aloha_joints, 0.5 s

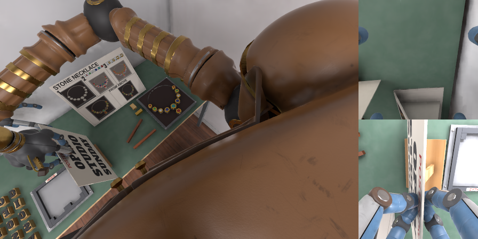R joints -10 93 -97 97 92 -83 53, 443 285 252, 0 1 -100, 59 81 1, 0, tips 0 -10 175, 12 0 177, 2 10 177, -11 -1 175. L joints 60 72 -84 84 82 -88 -111, 738 418 167, 2 -20 -98, 68 72 -14, 190, tips 0 105 179, 105 0 179, 0 -105 179, -105 0 179. Torso joints 450. Base. Camera 85 -31 810, 31 -25 -92, -61 -79 1
[1.051, 1.259, -1.467, 1.464, 1.427, -1.535, -1.932, 0.97, 0.000, 0.105, 0.179, 0.105, 0.000, 0.179, 0.000, -0.105, 0.179, -0.105, 0.000, 0.179, -0.168, 1.622, -1.686, 1.698, 1.599, -1.443, 0.926, 0.00, 0.000, -0.010, 0.175, 0.012, 0.000, 0.177, 0.002, 0.010, 0.177, -0.011, -0.001, 0.175, 0.450, 0.000, 0.000, 0.000]

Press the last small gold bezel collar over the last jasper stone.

[1.052, 1.261, -1.465, 1.466, 1.429, -1.537, -1.931, 0.97, 0.000, 0.105, 0.179, 0.105, 0.000, 0.179, 0.000, -0.105, 0.179, -0.105, 0.000, 0.179, -0.094, 1.646, -1.683, 1.775, 1.617, -1.437, 0.927, 0.00, 0.003, 0.016, 0.156, -0.030, -0.004, 0.140, 0.000, -0.033, 0.138, 0.023, 0.008, 0.146, 0.448, 0.000, 0.000, 0.000]
